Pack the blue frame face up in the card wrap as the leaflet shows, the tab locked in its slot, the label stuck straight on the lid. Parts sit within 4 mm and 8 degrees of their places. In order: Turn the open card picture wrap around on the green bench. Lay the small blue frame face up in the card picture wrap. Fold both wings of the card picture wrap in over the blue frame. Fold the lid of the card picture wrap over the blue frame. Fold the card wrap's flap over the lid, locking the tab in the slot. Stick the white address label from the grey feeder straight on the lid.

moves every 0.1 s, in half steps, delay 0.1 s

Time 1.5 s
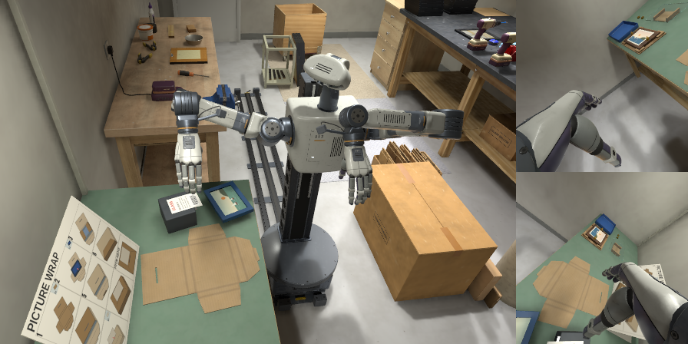C539 R460680461500600500514500401096t515488623i521606624m504606625r487607622l472604602e438669556 L578686461500600500485500599096t515512623i521394624m504394625r487393622l472396602e656648497

hold
R500494500 L500494500
R500480500e500482500 L500480500e500482500
R500464500e500464500 L500462500e500464500
R500452500e500452500 L500452500e500452500
R500450500e500452498 L500452500e500452500
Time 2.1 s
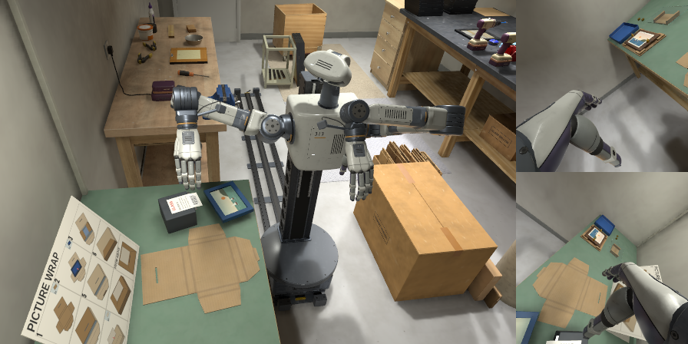C539 R460674461500600500514500401096t515488623i521606624m504606625r487607622l472604602e439666555 L578681461500600500485500599096t515512623i521394624m504394625r487393622l472396602e656644497

R500456500e500456500 L500458500e500456500
R500470500e499464504 L500470500e502464498
hold
hold
hold
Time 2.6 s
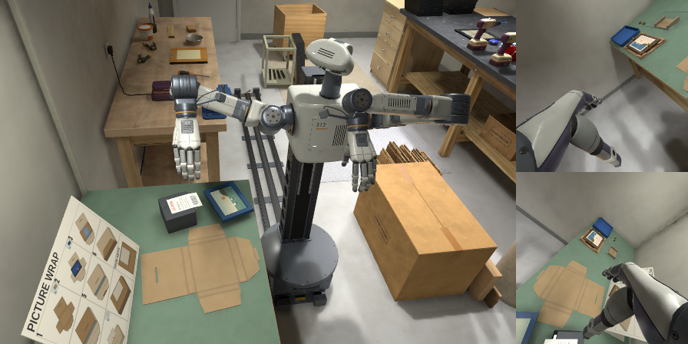C539 R460667461500600500514500401096t515488623i521606624m504606625r487607622l472604602e438656556 L578673461500600500485500599096t515512623i521394624m504394625r487393622l472396602e656635497

hold
hold
hold
B500500496
B500500486
B500500474
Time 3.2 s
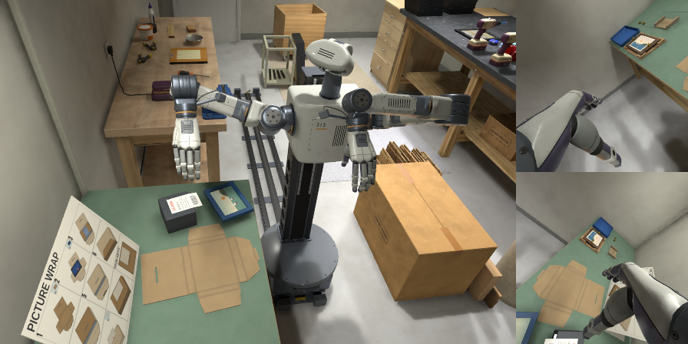C539 R460666462500600500514500401096t515488623i521606624m504606625r487607622l472604602e438656556 L577673461500600500486500599096t515512623i521394624m504394625r487393622l472396602e656635497

B500500463
B500500454
B500500444
B500500437
B500500432
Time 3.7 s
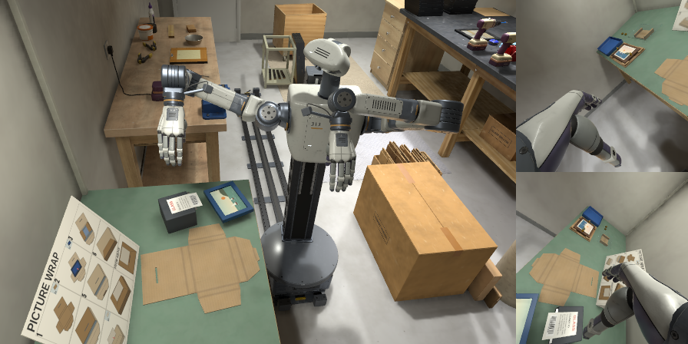C539 R444667480500600500499500400096t515488623i521606624m504606625r487607622l472604602e437656577 L560673461500600500501500600096t515512623i521394624m504394625r487393622l472396602e644635485

B500500427
B500500423
B500500422
B500500425
B500500427
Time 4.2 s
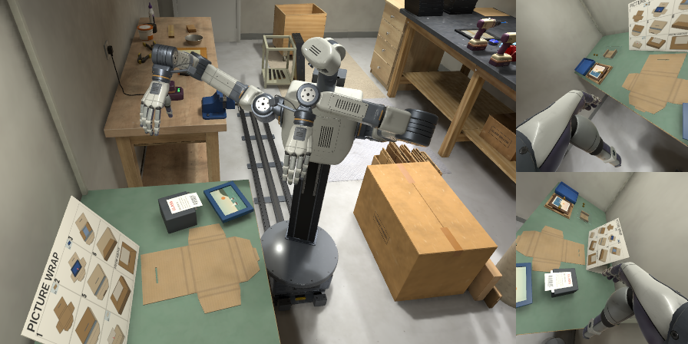C539 R423667520500600500471500404096t515488623i521606624m504606625r487607622l472604602e444656614 L529673469500600500529500596096t515512623i521394624m504394625r487393622l472396602e616635469

B500500430
B500500438
B500500445
B500500453
B500500464
